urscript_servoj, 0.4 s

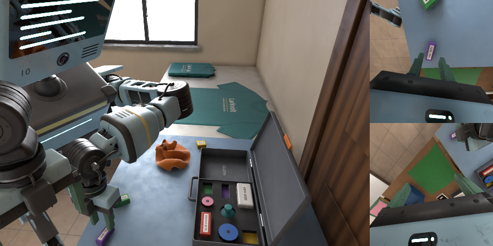R joints 151 42 -89 96 -66 107 -122, 487 -217 258, 0 0 -100, 0 100 0, 110. L joints 132 1 -94 99 100 -85 22, 397 -78 64, 1 1 -100, 96 26 1, 38. Torso joints 335. Base. Camera 818 -294 603, -51 70 -50, 81 59 0
servoj([2.6290, 0.7270, -1.5611, 1.6805, -1.1459, 1.8604, -2.1231]) # right
rq_move(0) # right
servoj([2.3106, 0.0186, -1.6404, 1.7275, 1.7368, -1.4876, 0.3915]) # left
rq_move(166) # left
set_torso([0.335])
set_base([0.000, 0.000, 0.0000])

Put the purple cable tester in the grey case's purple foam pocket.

servoj([2.6354, 0.7249, -1.5582, 1.6758, -1.1428, 1.8660, -2.1235]) # right
servoj([2.2699, 0.0056, -1.7078, 1.7370, 1.6817, -1.4242, 0.4101]) # left
set_torso([0.332])
